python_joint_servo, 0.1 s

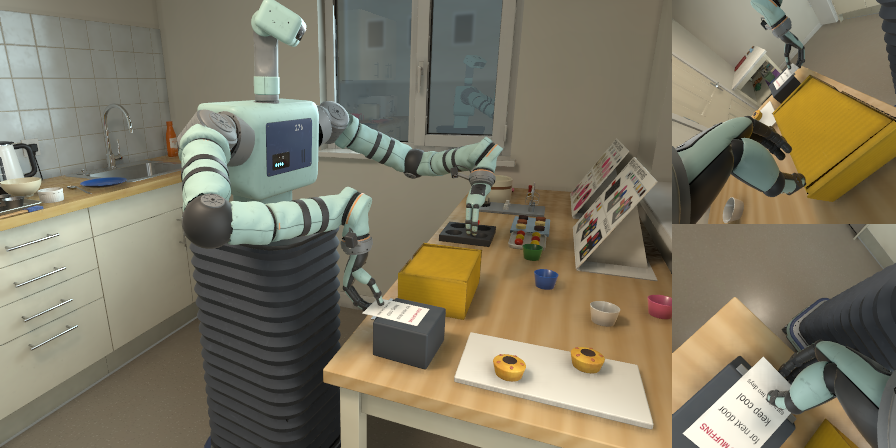R joints 52 53 -63 116 90 -101 -82, 433 -181 80, 72 5 -70, -69 -5 -72, 11, tips 13 28 104, 18 52 105, 3 50 106. L joints 46 46 -28 87 114 -95 -17, 510 194 152, 0 0 -100, -21 98 0, 30, tips 13 -18 105, 18 -60 105, 3 -61 106. Torso joints 319. Base. Camera 844 -944 515, -53 80 -29, 84 55 -2
right.servo_j([0.905, 0.931, -1.091, 2.030, 1.566, -1.767, -1.439])
right.gripper.move(0.011)
right.move_thumb(0.013, 0.028, 0.104)
right.move_index(0.018, 0.052, 0.105)
right.move_middle(0.003, 0.050, 0.106)
left.servo_j([0.806, 0.798, -0.491, 1.514, 1.994, -1.656, -0.291])
left.gripper.move(0.030)
left.move_thumb(0.013, -0.018, 0.105)
left.move_index(0.018, -0.060, 0.105)
left.move_middle(0.003, -0.061, 0.106)
torso.move(0.319)
base.move(0.000, 0.000, 0.000)

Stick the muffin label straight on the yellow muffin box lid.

right.gripper.move(0.003)
right.move_thumb(0.013, 0.032, 0.104)
right.move_index(0.018, 0.048, 0.105)
right.move_middle(0.003, 0.044, 0.106)
left.move_index(0.017, -0.061, 0.106)
left.move_middle(0.003, -0.060, 0.105)
